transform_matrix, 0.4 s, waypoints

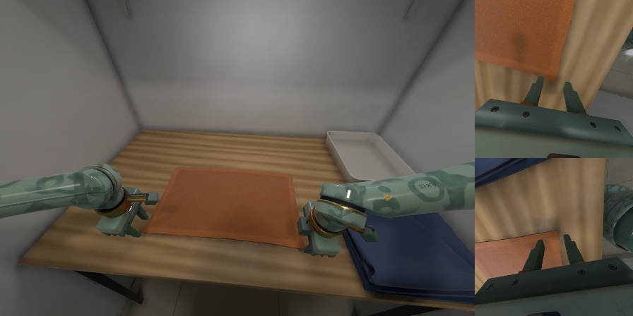R 396 -166 834, 12 0 -99, -99 1 -12, 39. L 404 310 830, 11 -1 -99, -99 2 -11, 40. Base. Head 5 41. Camera 180 7 1308, 75 6 -66, 8 -100 0
right matrix: -0.010 -0.993 0.117 0.396 -1.000 0.010 0.001 -0.166 -0.002 -0.117 -0.993 0.834; gripper: 0.039
left matrix: -0.017 -0.994 0.107 0.404 -1.000 0.015 -0.014 0.310 0.012 -0.107 -0.994 0.830; gripper: 0.040
base: 0.000 0.000 0.000
head: 0.079 0.721

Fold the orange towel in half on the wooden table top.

right matrix: -0.010 -0.994 0.108 0.400 -1.000 0.010 0.000 -0.158 -0.001 -0.108 -0.994 0.797
left matrix: -0.017 -0.994 0.108 0.407 -1.000 0.016 -0.014 0.306 0.012 -0.108 -0.994 0.795; gripper: 0.037
